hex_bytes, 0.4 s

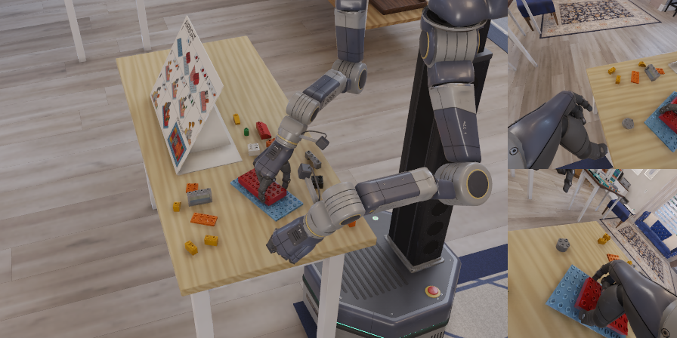R 29 1080 1150, 1 100 -1, -77 1 -64, 41, tips 15 9 124, 15 85 125, 6 45 62, -10 43 56, -22 41 51. L 59 999 904, 7 82 56, 89 -31 35, 47, tips 15 -4 124, 15 -89 125, 6 -43 74, -10 -40 66, -21 -39 60. Base. Camera 1111, -1 66 75, 100 2 0

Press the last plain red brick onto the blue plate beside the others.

8027F577580080080082D7FE7C98008008317FF8007FD8448107C882A8037F281C80080080080080080082B800800800800800800800800800800800800800800800800800800
